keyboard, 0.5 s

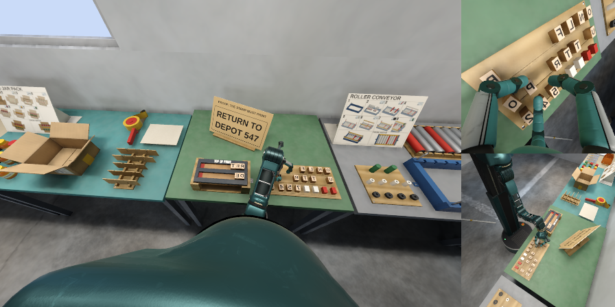R 253 669 375, 54 84 -4, 35 -27 -90, 40, tips 0 -28 152, 25 14 152, -24 14 152. Base. Camera 1554, 0 81 59, 100 0 0

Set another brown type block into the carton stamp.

> d4 f14 s3
